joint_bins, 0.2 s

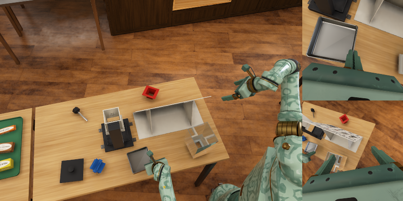R joints 150 70 -91 133 -129 132 -152, 390 -316 1202, 55 -15 -82, -27 -96 -1, 110. L joints 74 26 -68 85 82 -74 29, 630 60 890, 40 -40 -82, -71 -70 -1, 2. Torso joints 274. Base. Camera 475 438 2109, 22 -50 -84, -91 -41 1

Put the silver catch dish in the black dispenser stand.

128 128 128 128 128 128 128 255 142 137 131 149 144 108 147 0 128 128 128 128
